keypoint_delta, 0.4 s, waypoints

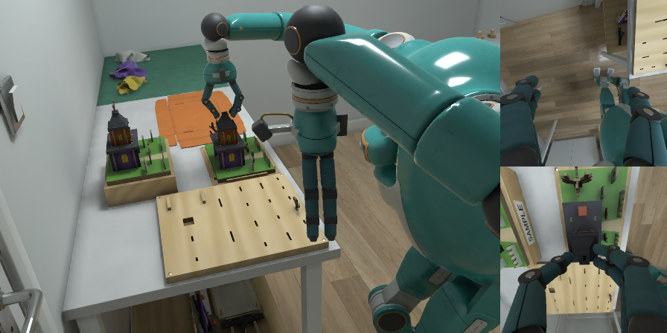R -108 465 1188, 0 100 0, 97 0 24, 28, tips 0 -23 146, 12 22 146, -12 22 147. L 68 359 548, 0 100 0, 1 0 100, 126, tips 0 75 145, 12 -74 147, -12 -74 147. Base. Camera 631, -4 48 88, 100 7 0

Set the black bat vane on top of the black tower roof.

R505477492511499503489499498t500506500i500495500m500495500 B500500500
